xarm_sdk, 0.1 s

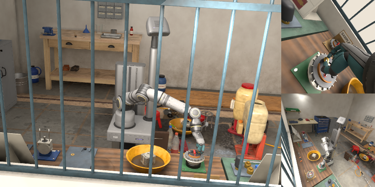R 417 465 890, 0 0 -100, 97 26 0, 8, tips 15 24 91, 15 52 92, 5 38 54. Base. Camera 1966 224 1796, -93 -6 -35, -9 99 5
arm.set_servo_cartesian([416.9, 465.4, 890.1, 180.0, -0.3, 104.8])
arm.set_gripper_position(89)
arm.move_thumb(14.7, 23.9, 90.8)
arm.move_index(14.8, 52.4, 91.7)
arm.move_middle(5.4, 37.6, 54.2)
base.move(0.0, 0.0, 0.0)

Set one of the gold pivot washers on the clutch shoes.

arm.set_servo_cartesian([416.1, 465.5, 886.7, 180.0, -0.2, 104.8])
arm.set_gripper_position(0)
arm.move_thumb(15.3, 26.8, 88.8)
arm.move_index(15.8, 48.6, 90.3)
arm.move_middle(5.5, 37.6, 54.1)
base.move(0.2, 0.2, 0.0)
